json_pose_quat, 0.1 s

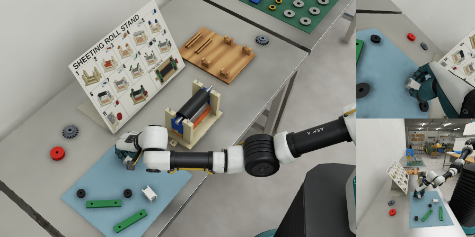R 696 -193 22, 0 0 -100, 92 -39 0, 20, tips 15 30 124, 24 65 125, 6 65 126, -10 40 60, -21 39 55. Base. Camera 435 455 1233, 8 -57 -82, -99 -14 0
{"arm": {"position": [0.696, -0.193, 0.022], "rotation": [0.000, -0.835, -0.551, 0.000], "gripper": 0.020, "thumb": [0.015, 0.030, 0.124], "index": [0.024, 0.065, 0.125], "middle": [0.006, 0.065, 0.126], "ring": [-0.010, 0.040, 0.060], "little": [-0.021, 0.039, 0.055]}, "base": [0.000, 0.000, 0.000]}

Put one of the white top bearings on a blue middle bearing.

{"arm": {"gripper": 0.005, "thumb": [0.016, 0.045, 0.120], "index": [0.023, 0.058, 0.124], "middle": [0.006, 0.057, 0.123], "ring": [-0.010, 0.041, 0.059], "little": [-0.021, 0.039, 0.053]}}
